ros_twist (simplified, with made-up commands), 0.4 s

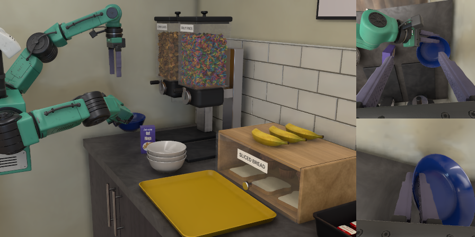R 522 297 76, 32 79 -52, 90 -8 43, 9. L 498 218 306, 0 0 -100, 0 100 0, 80. Camera 43 -1317 522, 42 87 -25, 90 -43 0

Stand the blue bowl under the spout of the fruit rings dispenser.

right_twist: {linear: {x: -0.111, y: -0.158, z: 0.121}, angular: {x: 0.01, y: 0.01, z: -0.08}}
right_gripper: {position: 0.000}
left_twist: {linear: {x: -0.001, y: -0.002, z: 0.001}, angular: {x: 0.00, y: 0.00, z: 0.00}}
left_gripper: {position: 0.080}
